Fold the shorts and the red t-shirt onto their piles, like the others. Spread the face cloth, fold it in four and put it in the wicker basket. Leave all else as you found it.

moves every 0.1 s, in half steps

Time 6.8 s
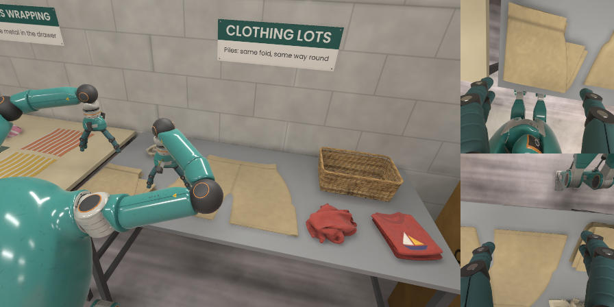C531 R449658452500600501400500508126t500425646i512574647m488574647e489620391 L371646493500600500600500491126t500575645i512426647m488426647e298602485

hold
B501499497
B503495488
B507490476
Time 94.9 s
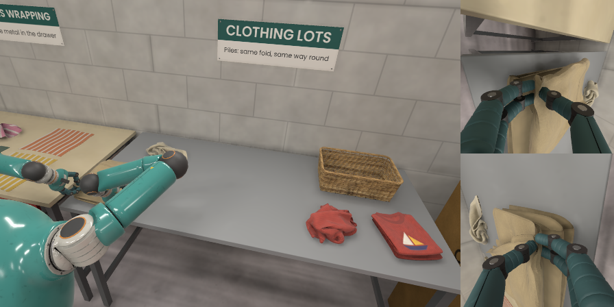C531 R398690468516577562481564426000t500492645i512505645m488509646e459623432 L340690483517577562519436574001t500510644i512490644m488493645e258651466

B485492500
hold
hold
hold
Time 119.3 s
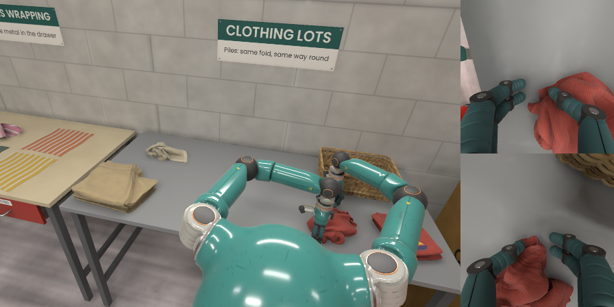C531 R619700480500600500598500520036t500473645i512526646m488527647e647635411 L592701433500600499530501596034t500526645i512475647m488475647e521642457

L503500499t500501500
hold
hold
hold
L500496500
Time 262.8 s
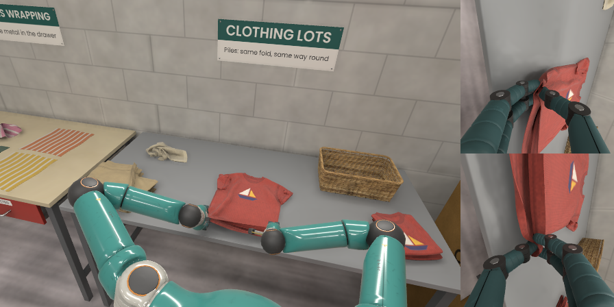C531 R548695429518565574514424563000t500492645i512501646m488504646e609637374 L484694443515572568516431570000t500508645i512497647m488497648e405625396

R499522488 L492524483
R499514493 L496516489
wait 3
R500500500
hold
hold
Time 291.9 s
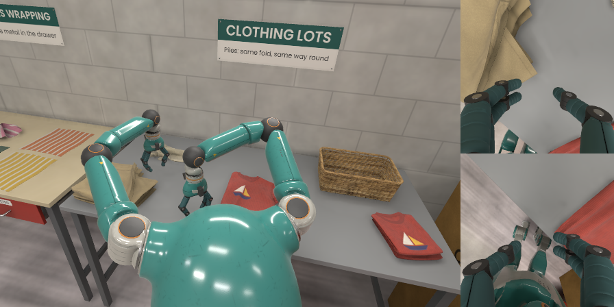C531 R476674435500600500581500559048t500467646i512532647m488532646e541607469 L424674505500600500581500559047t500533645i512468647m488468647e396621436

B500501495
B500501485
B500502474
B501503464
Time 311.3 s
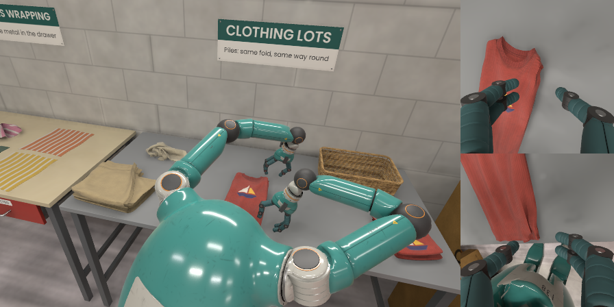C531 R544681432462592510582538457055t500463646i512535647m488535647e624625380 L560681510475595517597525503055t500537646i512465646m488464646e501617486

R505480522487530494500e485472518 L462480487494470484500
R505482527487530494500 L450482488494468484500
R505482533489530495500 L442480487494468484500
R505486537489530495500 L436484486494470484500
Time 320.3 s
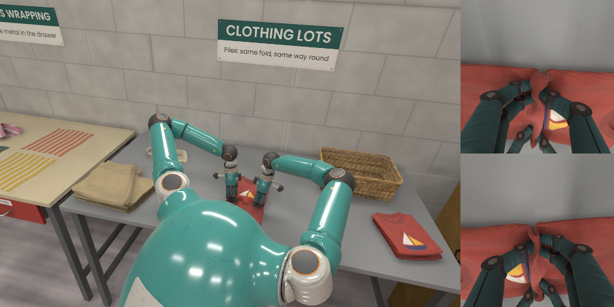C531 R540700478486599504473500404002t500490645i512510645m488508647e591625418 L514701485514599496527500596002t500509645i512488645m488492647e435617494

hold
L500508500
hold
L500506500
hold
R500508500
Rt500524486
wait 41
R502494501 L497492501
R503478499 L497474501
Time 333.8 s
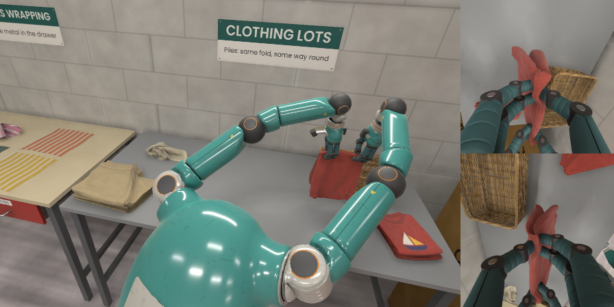C531 R630632472488596526496526404001t500490645i512509645m488507647e609606394 L602632473515596524504475597002t500509645i512489645m488492647e522599453

B504491501
B506486502
B508482502
B510479503
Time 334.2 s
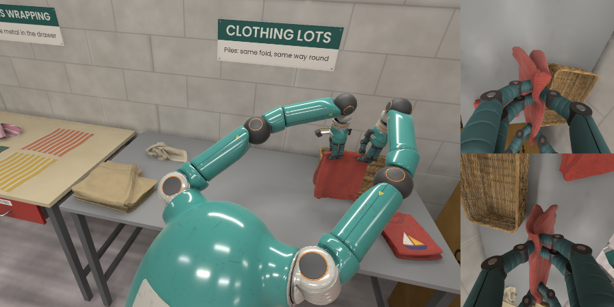C531 R635632471488596526497526404001t500490645i512509645m488507647e615606393 L607632472515596524504475597002t500509645i512489645m488492647e528599451

B512476504
B513473504
B514470504
B515467504
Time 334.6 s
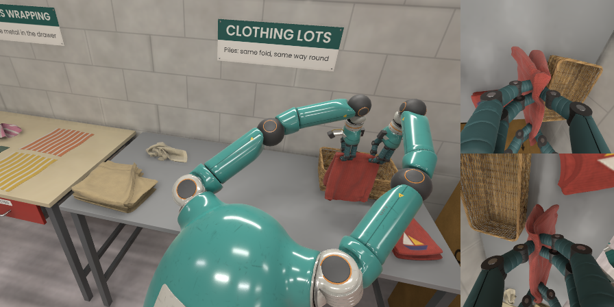C531 R647632470487596526498526403001t500490645i512509645m488507647e627606392 L619632471515596525502475597002t500509645i512489645m488492647e539599449

B516465505
B517464505
B517463505
B517463505
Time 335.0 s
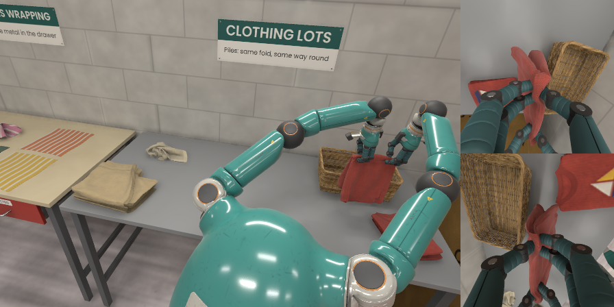C531 R662632468487596526499526403001t500490645i512509645m488507647e644606390 L634632468514596525501475597002t500509645i512489645m488492647e555599445

B518463505
B517464505
B517465505
B516466505
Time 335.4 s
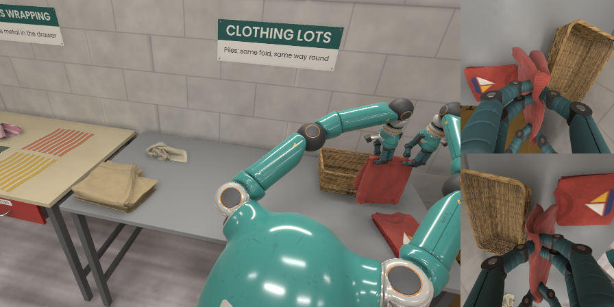C531 R678632467487596526501526403001t500490645i512509645m488507647e661606388 L650632467514596525499475597002t500509645i512489645m488492647e571599443

B515468504
B513471504
B512475504
B510478503
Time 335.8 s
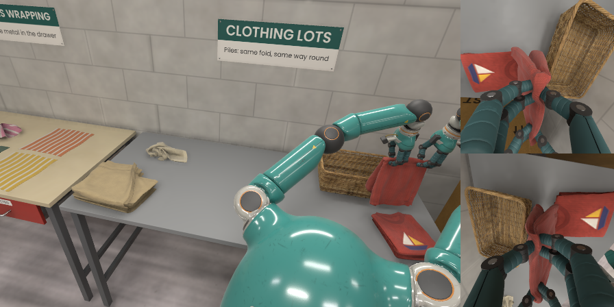C531 R691632466486596526502526404001t500490645i512509645m488507647e674606387 L663632465513596525498475597002t500509645i512489645m488492647e584599440

B509481502
B507485502
B505489502
B503494501
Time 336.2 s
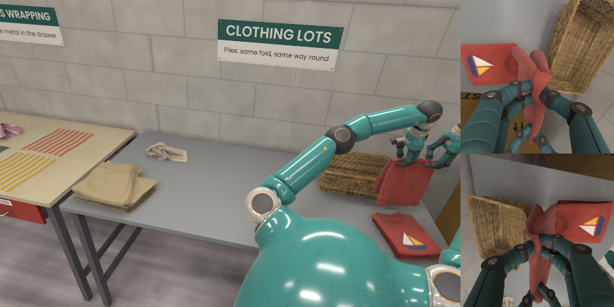C531 R698632465486596526503526404001t500490645i512509645m488507647e682606386 L670632465513596525498475597002t500509645i512489645m488492647e591599439

hold
hold
hold
hold
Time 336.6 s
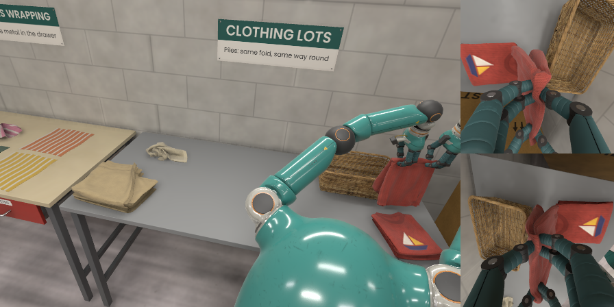C531 R698632465486596526503526404001t500490645i512509645m488507647e682606386 L670632465513596525498475597002t500509645i512489645m488492647e592599439

hold
hold
hold
hold
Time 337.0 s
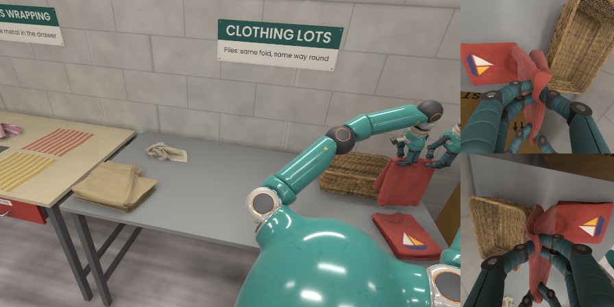C531 R698632465486596526503526404001t500490645i512509645m488507647e682606386 L670632465513596525498475597002t500509645i512489645m488492647e592599439

hold
R497506512502500501500 L498506510502500501500
R494514522 L493514521504500500500
R491524529504498500500 L489526528504498500500
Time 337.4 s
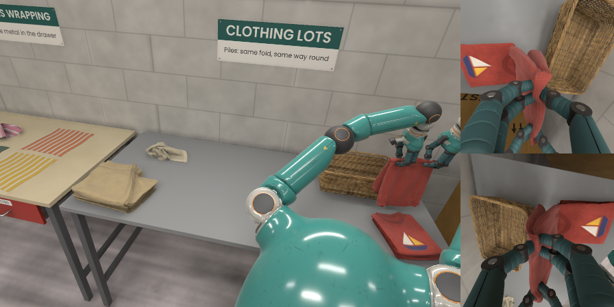C531 R697633468486595526503527404001t500490645i512509645m488507647e681607388 L669633467513595527498473596002t500509645i512489645m488492647e590599441

R489530530506498501500 L489532528506498501500
R494536519506500501500 L494536517506500501500
R498538505508500502500 L498538505507500499500
R501540489508500502500 L500540491509500500500
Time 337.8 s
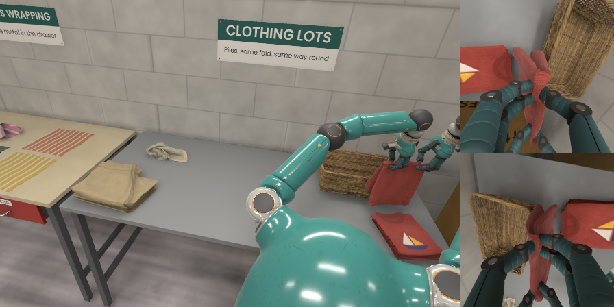C531 R696641472485594531503532405001t500490645i512509645m488507647e685611386 L668641471513594531497469595002t500509645i512489645m488492646e587600447

R502540477508500502500 L501540478508500502500
R501534470509500500500 L501534470508500502500
R501528465511500501500 L502528466509500500500
R500522461511500501500 L500522461511500501500
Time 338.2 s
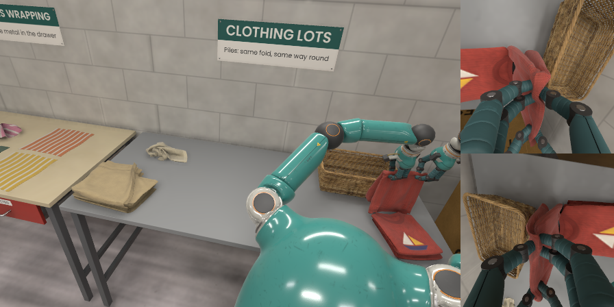C531 R696648466485592537503538408001t500490645i512509645m488507647e696615373 L668648465513592538497462593002t500510645i512489645m488492646e586599448

R502520457511500501500 L500520456511500501500
R503518455510498502500 L503518455511500501500
R502520457510498502500 L502520457509500500500
R500524461511500501500 L501524459509500500500
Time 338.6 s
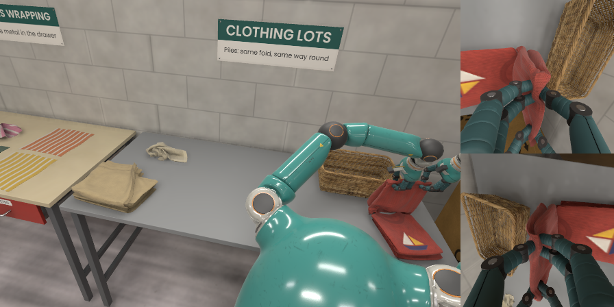C531 R696653457485588544503545411001t500490644i512509645m488507647e702618358 L668653456513588545497455589002t500510645i512489644m488493646e587598444

R500526462509500500500 L501526463509500500500
R501530463508500502500 L501530465508500502500
R501532465508500502500 L502532466508500502500
R501532465508500502500 L502532466509500500500
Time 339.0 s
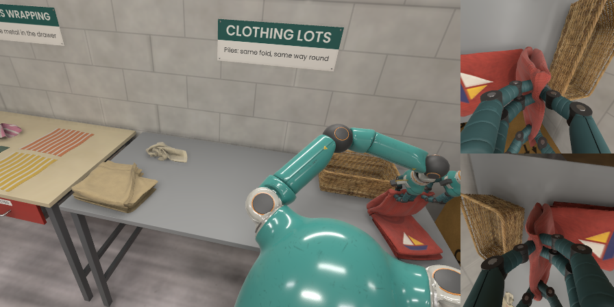C531 R696659449485585550503551414001t500490644i512509645m488507647e706621346 L668659448512585551497449586001t500510645i512489644m488493646e591598440

R502532466508498502500 L501532465509500500500
R502532466508498502500 L501532465509498500500
R500532467508500502500 L502532466508500502500
R502532468506500501500 L502532468506500501500
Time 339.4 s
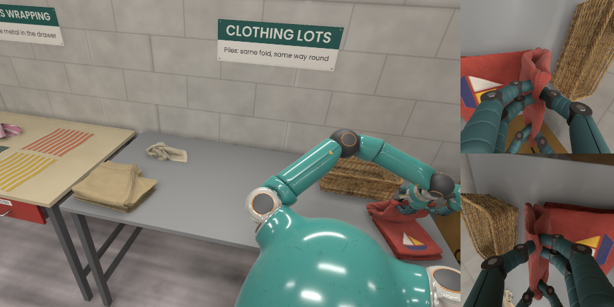C531 R696666442484582556503557418001t500490644i512509645m488507647e707623335 L669666441512582557497443582001t500510645i512490644m488493646e595600435

R502532468506500501500 L501532470506500501500
R502532468506500501500 L502532468506500501500
R502532466507500499500 L501532465506500501500
R501532465507500499500 L501532465507500499500
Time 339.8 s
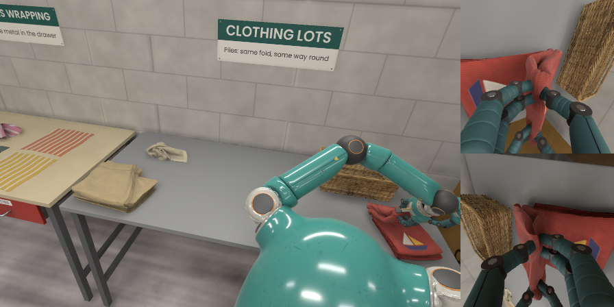C531 R697673435484579560503561421001t500490644i512509645m488507647e706625325 L669673434512579560498439579001t500510645i512490644m488493646e599603430

R501532465506500501500 L502532468507500499500
R501532465506500501500 L502530468506500501500e518512466
R501530465 L502530466
R501528465504500502500 L501530463504500500500
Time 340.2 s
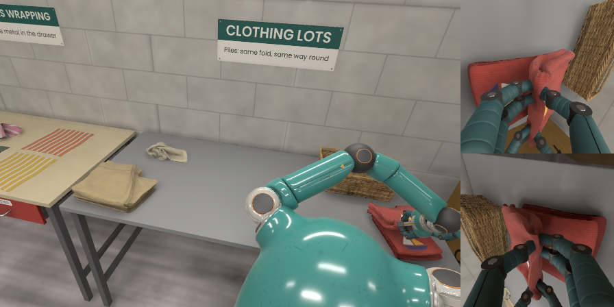C531 R697680427484576563503564423001t500490644i512509645m488507647e705625317 L669680426512576564498436577001t500510645i512490644m488493646e603606423

R502530466504500502500 L501530465504500500500
R503526469504500500500 L501526470504500500500
R501522474 L501520474
R498516479502498501500 L500516480
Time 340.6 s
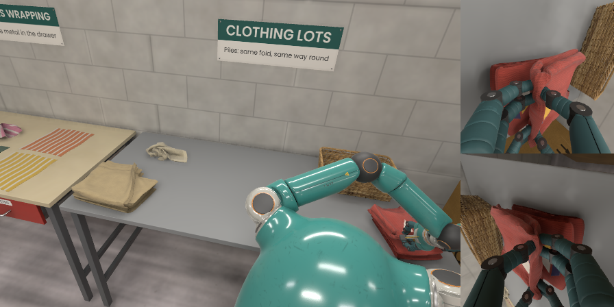C531 R697686421484574565502566425001t500490644i512509645m488507647e702624310 L669686420511574566497434575001t500510645i512490644m488493646e606610417

R500512487 L501512487502500501500
R501506494 L501506494
hold
hold
hold
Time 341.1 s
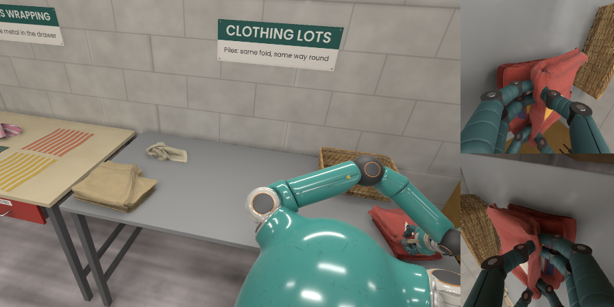C531 R697688419483574565503567425001t500490644i512509645m488507647e702624309 L669687418511574567498433574001t500510645i512490644m488493646e607611415

hold
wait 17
R500500496 L501502494
R500502491 L501502489
R501504487 L501504489
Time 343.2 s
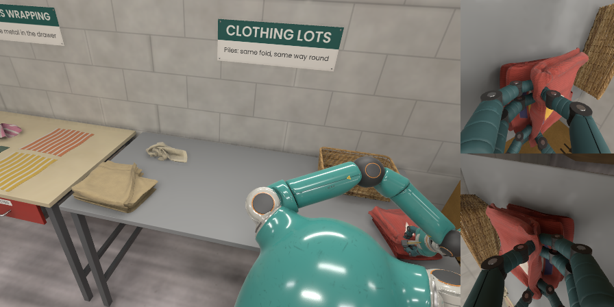C531 R697688418483574565503567425001t500490644i512509645m488507647e702624308 L669688416511574567498433574001t500510645i512490644m488493646e607612415

R501504489 L500504491
R500502496501500498500 L501502494
hold
R500500500
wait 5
Rt500521488i500486493m500480489 Lt500477486i500513494m500518491
Rt500509494i500496497m500492495 Lt500489493i500504498m500506496
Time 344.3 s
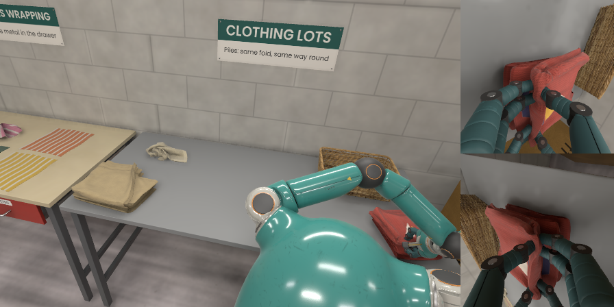C531 R697688417484574566503567426001t500490644i512509645m488507647e701623307 L670688415511574567498433574002t500510645i512490644m488493646e607612414

Rt500491500i500510501m500510499 Lt500508499i500490502m500489500
Rt500483502i500517502m500519500 Lt500517500i500484502m500481500
Rt500481502i500518502m500520500 Lt500519501i500483502m500480501
Ri500512501 Li500489501
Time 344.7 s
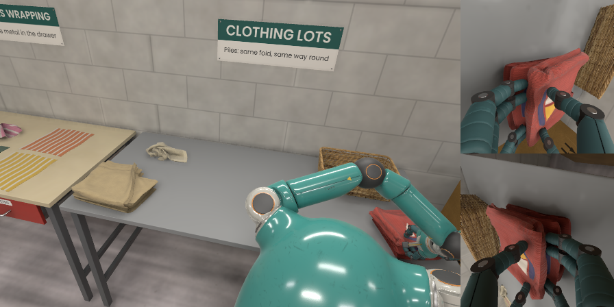C531 R697688417484574566503567426031t500475646i512521646m488524647e701623307 L670688415511574567498433574033t500526645i512476646m488476646e607612414

Rt500495500i500509501m500506500 Lt500505500i500496500m500494500
Ri500508501 Lm500499500
Ri500508501 Lt500499500
hold
Ri500508501m500499500
hold
Ri500507502
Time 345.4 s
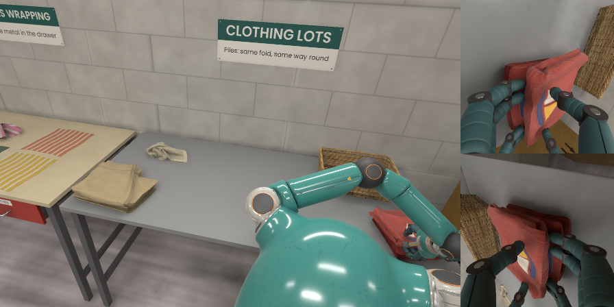C531 R697688417484574566503567426037t500472645i512526646m488526647e701623307 L670688415511574567498433574037t500528645i512474646m488473646e607612414

Ri500507502
Ri500507502
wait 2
R501504489497500501500 L502500492498500499500
R501502478495500502500 L502498481496500500500
R502500468493500501500 L501496470492500498500
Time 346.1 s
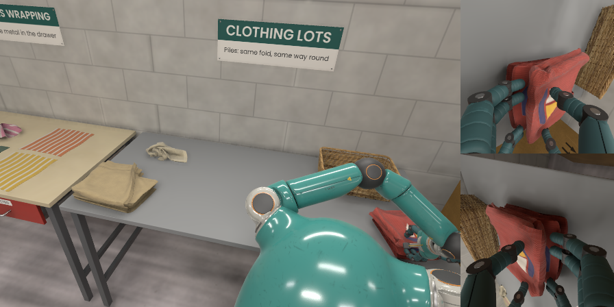C531 R698688414484575564503566425038t500472645i512529647m488526647e700623306 L670688413511575566498434575037t500528645i512474646m488473646e607612413

R501496465491500500500i500503501 L501494465489500499500
R500492471489500499500i500497499 L500492471489500499500
R499490482487500500500i500495499 L500490480487500499500
R500486491485500500500i500495499 L498488490485500500500
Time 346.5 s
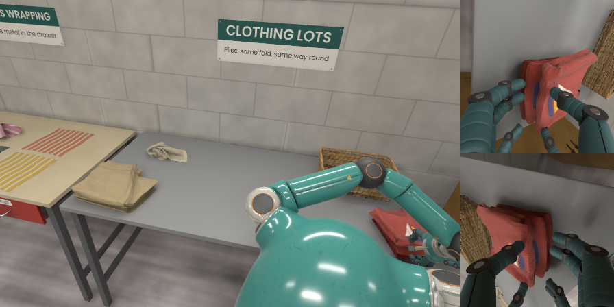C531 R698687408484580558503559420039t500472645i512530647m488526647e698621303 L670686407512580559497441581037t500528645i512474646m488473646e607611413

R498480495485500500500 L494482495485500500500
R495474496485500500500 L491476496485500500500
R495470498485500500500 L491470496485500500500
R494466499485500500500 L488464497485500500500
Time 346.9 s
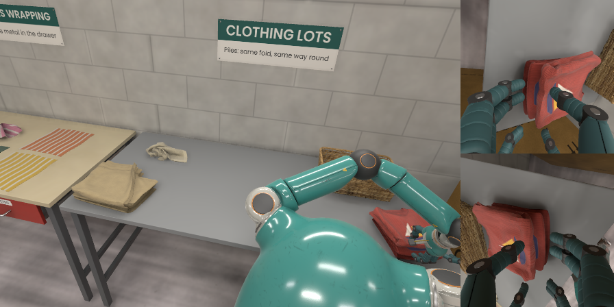C531 R697681407484586549503550413038t500472645i512527647m488526647e699621305 L668682406512586549497451587037t500528645i512474646m488473646e604607419

R491462500485500500500 L485460500485500500500
R491462500486500498500 L485462500487500500500
R490466502487500499500 L487468500489500499500
R493474501491500500500 L490476502491500500500
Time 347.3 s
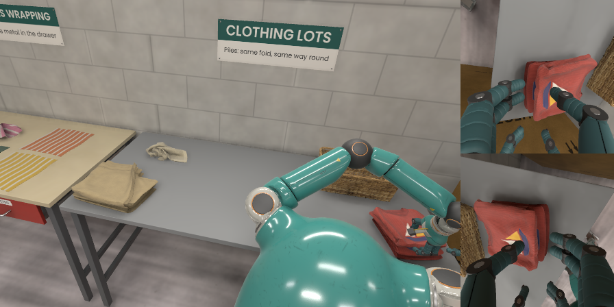C531 R695673407485591539503540408038t500472645i512527647m488526647e701621309 L665673405513590541497459591037t500528645i512474646m488473646e600602426

R496482500494500499500 L492482503493500501500
R497488501 L496490500
hold
hold
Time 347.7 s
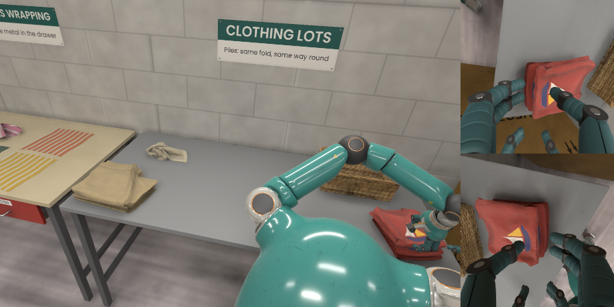C531 R694671407485592537503538407038t500472645i512527647m488526647e702621311 L664671405513592538497462593037t500528645i512474646m488473646e598601428

hold
hold
hold
R496494505498498499500t500493500i500507500m500508500 L484492510497502501500t500509500i500491500m500491500
R490484513495494496500 L467482524493504501500t500517500i500482500m500483500
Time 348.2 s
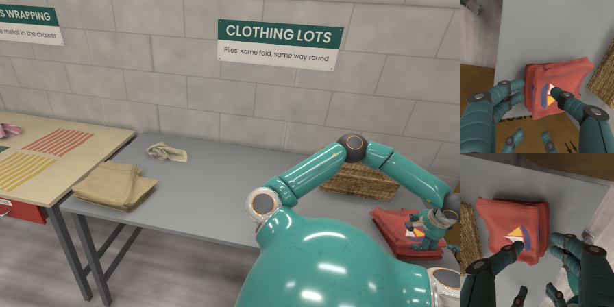C531 R694670407485592536505537407043t500469645i512529647m488529647e702621311 L662670407512592536498463593044t500531645i512470646m488470646e597600429

R481474522491490491500i500507500e511494543 L447470539489506499500t500520500i500480500m500480500
R474468528489488491500t500497500 L433464546488508501500i500485500
R470466532489488491500 L427460550488510503500
R469470534489486491500 L427460550488510503500m500497500
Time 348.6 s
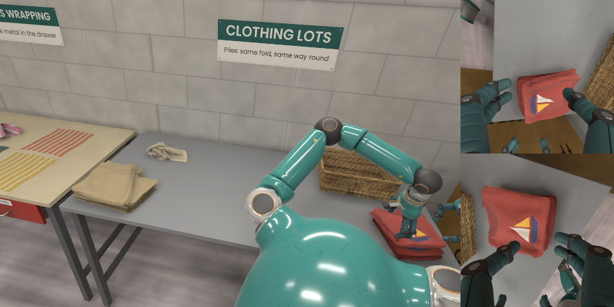C531 R688663413489596527515528405052t500465645i512534647m488534647e705620323 L647662417514595527505472596078t500548645i512453646m488453646e584594445

R468472536487486490500 L426462552486510502500e413484570
R465476539487486490500 L426466552486510502500e409490564
R460484539489486491500 L425466549486512502500
R460488539491484491500 L425466549488512501500
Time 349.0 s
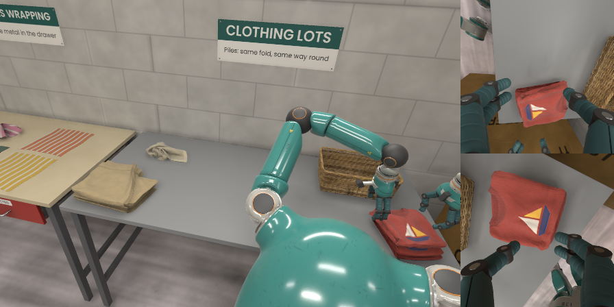C531 R680659421494598517528518406052t500465645i512534647m488534647e705618340 L631654428516598516514482597079t500549645i512453646m488452646e563592460

R459490543494480493500 L422466550489514495500
R455492545496478494500 L420468549491514491500
R450494547495476496500e483490571 L420470549492514490500
R447494548495476496500e478488573 L420470549490516489500
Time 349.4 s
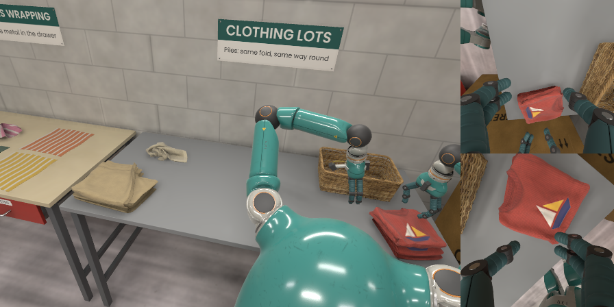C531 R670657431496599512544513411052t500465645i512534647m488534647e703616356 L613647439524597507523488596079t500549645i512453646m488452646e538596471

R445496552495476496500e472488575 L420470549490516489500
R444496556495476496500e467490577 L420472549490516489500
R443496557495476496500e462494577 L420474549490516489500
R445498558497476497500 L422474550492516490500
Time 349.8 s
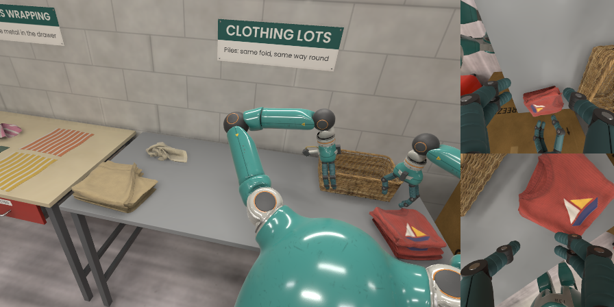C531 R657656443497600508560508421052t500465645i512534647m488534647e695614373 L596641449533594495534492594079t500549645i512453646m488452646e510604472

R448500562497476497500 L426476552492516490500
R448500566497476497500 L428478553491514491500
R450502572495476498500 L427480554491514491500
R452504577496476498500 L429480555492514494500
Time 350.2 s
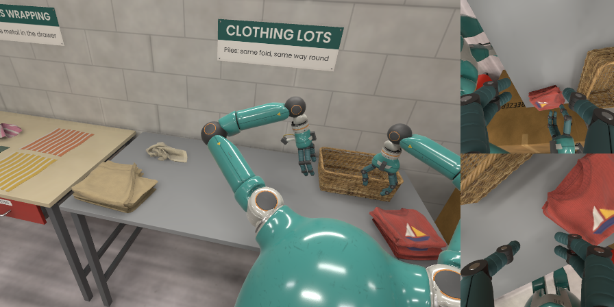C531 R646656458498600504574504433052t500465645i512534647m488534647e683614390 L580636461539591485544496590079t500549645i512453646m488452646e490612466

R452506581497476497500 L431480554492516494500
R454508582497476497500 L434482553492516494500
R458508578496480498500 L440486550494512495500
R465506567498484499500 L450490541494510495500
